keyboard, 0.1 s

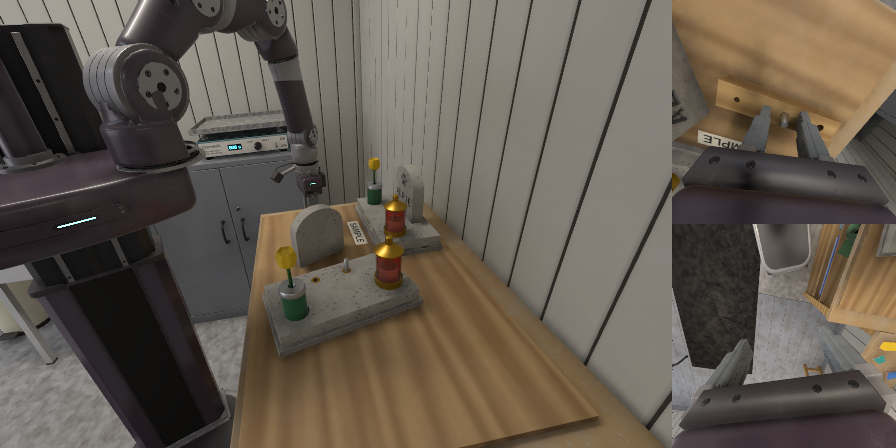R -371 112 122, 0 100 0, 87 0 50, 94. L -98 402 806, 0 100 -1, -34 1 94, 38. Base. Camera 460, -3 48 88, 100 7 0

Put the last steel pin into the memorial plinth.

L> x31
